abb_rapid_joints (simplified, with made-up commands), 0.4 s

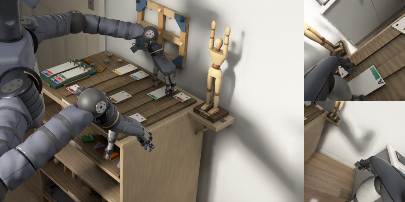R joints 108 108 -83 137 -83 74 -169, 341 -360 257, 0 0 -100, 94 34 0, 96, tips 15 -12 123, 21 106 124, 4 106 125, -13 107 122, -28 104 102. L joints 71 50 -79 68 110 -58 -54, 621 300 52, -1 0 -100, -49 87 0, 59, tips 15 -10 124, 24 -84 125, 6 -84 126, -10 -40 66, -22 -39 59. Torso joints 643. Base. Camera 126 -1453 1109, 21 82 -53, 97 -23 4
T_ROB_R: MoveAbsJ [107.8,107.9,-83.1,137.4,-83.1,73.7,-168.5], v10, fine, tool0;
T_ROB_R: g_MoveTo 96.0;
T_ROB_R: Set_thumb [15.0,-12.0,123.1];
T_ROB_R: Set_index [21.1,105.6,124.2];
T_ROB_R: Set_middle [4.0,106.3,125.3];
T_ROB_R: Set_ring [-12.5,106.7,121.6];
T_ROB_R: Set_little [-28.2,104.4,102.2];
T_ROB_L: MoveAbsJ [70.9,50.4,-78.7,67.6,109.7,-57.8,-54.5], v10, fine, tool0;
T_ROB_L: g_MoveTo 59.1;
T_ROB_L: Set_thumb [15.2,-9.6,124.4];
T_ROB_L: Set_index [23.8,-83.5,125.5];
T_ROB_L: Set_middle [6.0,-83.9,125.5];
T_ROB_L: Set_ring [-9.8,-39.8,66.1];
T_ROB_L: Set_little [-21.7,-39.4,59.3];
Set_torso [643.3];
Set_base [0.0,0.0,0.0];

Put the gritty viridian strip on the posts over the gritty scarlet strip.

T_ROB_R: MoveAbsJ [107.8,107.9,-83.1,137.4,-83.0,73.7,-168.6], v10, fine, tool0;
T_ROB_L: MoveAbsJ [69.2,49.5,-78.2,65.6,110.0,-57.0,-56.5], v50, fine, tool0;
T_ROB_L: g_MoveTo 60.6;
T_ROB_L: Set_thumb [15.2,-9.1,124.5];
T_ROB_L: Set_index [23.8,-83.7,125.5];
T_ROB_L: Set_middle [6.0,-84.9,125.5];
T_ROB_L: Set_ring [-9.9,-39.7,66.1];
T_ROB_L: Set_little [-21.5,-39.4,59.4];
